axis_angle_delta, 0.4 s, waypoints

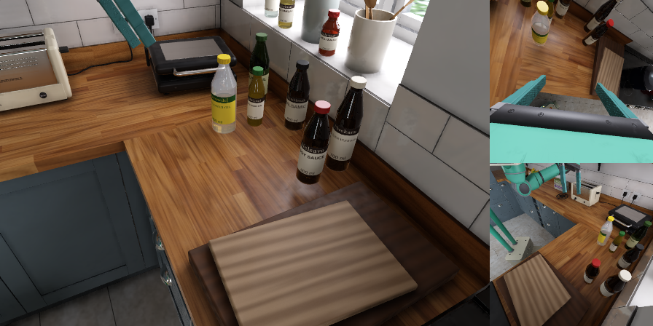R 474 -221 1284, 7 -50 -86, -62 -70 36, 128. Camera -190 -675 1589, 73 22 -65, 31 -95 3

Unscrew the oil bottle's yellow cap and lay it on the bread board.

position: 1.2 -0.5 -0.4; rotation: 0.26 -0.47 -0.84 7.1; gripper: 7.7
